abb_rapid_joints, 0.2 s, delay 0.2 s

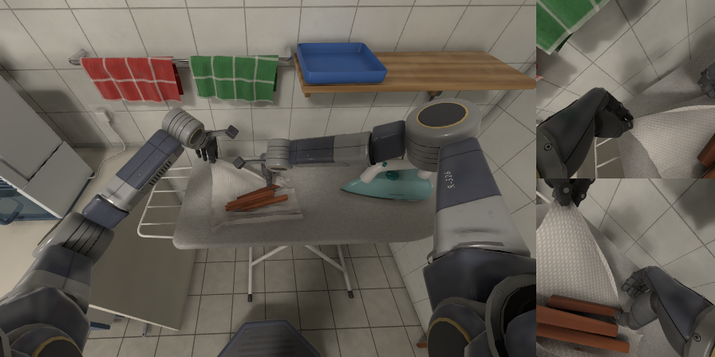R joints 15 91 -117 78 -122 50 -102, 586 -34 924, -3 0 -100, 100 9 -3, 40, tips 15 19 124, 21 74 125, 4 74 125, -13 75 122, -28 77 109. L joints 28 61 -63 80 32 -78 38, 625 141 995, 0 0 -100, -100 0 0, 0, tips 15 -41 125, 21 -52 126, 4 -50 126, -13 -47 122, -28 -49 109. Torso joints 637. Base. Camera 112 -5 1494, 64 -4 -77, -7 -100 0
T_ROB_R: MoveAbsJ [14.6,90.8,-116.9,77.6,-121.8,49.7,-101.8], vmax, fine, tool0;
T_ROB_R: g_MoveTo 40.0;
T_ROB_R: Set_thumb [14.6,19.2,124.1];
T_ROB_R: Set_index [20.8,74.1,124.9];
T_ROB_R: Set_middle [4.0,74.3,124.9];
T_ROB_R: Set_ring [-12.9,75.2,122.0];
T_ROB_R: Set_little [-27.8,76.5,109.4];
T_ROB_L: MoveAbsJ [28.0,61.0,-63.5,79.8,32.0,-78.2,38.1], vmax, fine, tool0;
T_ROB_L: g_MoveTo 0.0;
T_ROB_L: Set_thumb [14.8,-41.2,125.0];
T_ROB_L: Set_index [21.0,-52.5,126.2];
T_ROB_L: Set_middle [4.0,-50.0,125.8];
T_ROB_L: Set_ring [-12.5,-47.3,121.8];
T_ROB_L: Set_little [-28.0,-49.3,109.4];
Set_torso [637.0];
Set_base [0.0,0.0,0.0];

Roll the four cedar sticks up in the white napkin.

T_ROB_R: MoveAbsJ [13.6,89.5,-117.2,75.5,-121.3,49.5,-102.0], vmax, fine, tool0;
T_ROB_R: Set_thumb [14.8,19.7,124.0];
T_ROB_R: Set_index [20.8,74.2,124.9];
T_ROB_R: Set_middle [4.1,74.4,124.8];
T_ROB_R: Set_ring [-12.9,75.3,121.9];
T_ROB_R: Set_little [-27.7,76.4,109.3];
T_ROB_L: Set_thumb [18.9,-71.9,110.3];
T_ROB_L: Set_index [19.3,-34.0,118.2];
T_ROB_L: Set_middle [4.7,-41.6,121.2];
T_ROB_L: Set_ring [-12.5,-47.9,121.8];
T_ROB_L: Set_little [-27.9,-50.1,109.4];
Set_base [-0.1,0.2,0.0];
